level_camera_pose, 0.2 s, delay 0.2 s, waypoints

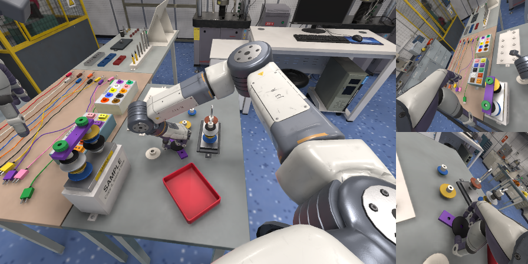R -79 528 464, 0 100 1, 87 -1 49, 33, tips 16 15 111, 16 79 111, 6 46 63, -10 42 56, -22 42 51. L -327 210 267, 0 100 0, 58 0 -81, 96, tips 15 12 123, 21 -106 124, 4 -106 125, -13 -107 122, -28 -104 102. Base. Head -36 45. Camera 538, 0 70 71, 100 0 0
R480632366500600501587499549033t500500500i500500500m500500500r500500500l500500500 L418553317500600500558500419096t500500500i500500500m500500500r500500500l500500500 B500500500 E500500

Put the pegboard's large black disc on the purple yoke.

R480632366500600500587500550039t498496505i500504505l501499501
